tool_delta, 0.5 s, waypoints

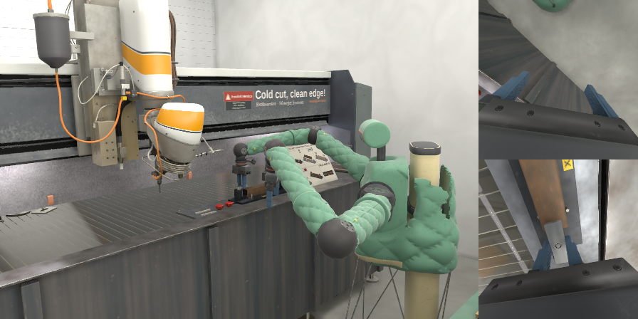R 0 521 2344, 0 100 0, 68 0 -73, 27. L 125 419 1640, -4 98 20, -31 18 -93, 110. Base. Camera 613, 0 15 99, 100 3 0

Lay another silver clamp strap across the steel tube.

R500500512501500500474 L499500500 B500500500
